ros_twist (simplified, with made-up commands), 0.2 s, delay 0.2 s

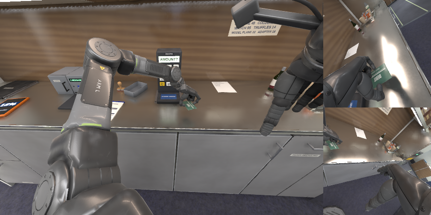R 365 58 307, 0 0 -100, 100 0 0, 96, tips 15 -12 123, 21 106 124, 4 106 125, -13 107 122, -28 104 102. L 556 391 62, 0 0 -100, -90 44 0, 30, tips 16 -16 107, 16 -79 108, 6 -45 64, -10 -42 57, -22 -42 52. Camera 70 68 472, 53 61 -60, 74 -67 -3

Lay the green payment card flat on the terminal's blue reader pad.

right_twist: {linear: {x: 0.002, y: 0.001, z: -0.001}, angular: {x: 0.00, y: 0.00, z: 0.00}}
right_gripper: {position: 0.096}
right_thumb: {thumb_x: 0.000, thumb_y: 0.000, thumb_z: 0.000}
right_index: {index_x: 0.000, index_y: 0.000, index_z: 0.000}
right_middle: {middle_x: 0.000, middle_y: 0.000, middle_z: 0.000}
right_ring: {ring_x: 0.000, ring_y: 0.000, ring_z: 0.000}
right_little: {little_x: 0.000, little_y: 0.000, little_z: 0.000}
left_twist: {linear: {x: 0.001, y: 0.151, z: -0.016}, angular: {x: 0.03, y: 0.02, z: 1.10}}
left_gripper: {position: 0.015}
left_thumb: {thumb_x: 0.000, thumb_y: 0.000, thumb_z: 0.000}
left_index: {index_x: 0.000, index_y: 0.000, index_z: 0.000}
left_middle: {middle_x: 0.000, middle_y: 0.000, middle_z: 0.000}
left_ring: {ring_x: 0.000, ring_y: 0.000, ring_z: 0.000}
left_little: {little_x: 0.000, little_y: 0.000, little_z: 0.000}
